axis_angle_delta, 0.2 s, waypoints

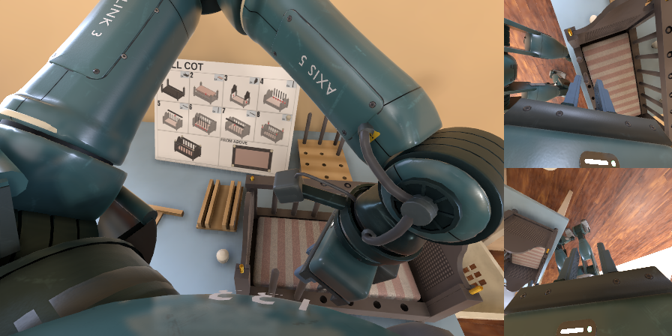R 409 -327 300, -24 6 -97, -25 -97 0, 35. L 249 61 197, -1 27 -96, 100 1 0, 26. Base. Head 36 45. Camera 95 48 512, 57 42 -71, 59 -81 0

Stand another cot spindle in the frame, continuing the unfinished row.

right position: 0.0 0.0 0.0; rotation: 0.00 -0.97 -0.26 0.1
left position: 0.0 0.0 0.0
base: -0.2 0.1 -1.5
head: -0.1 0.0
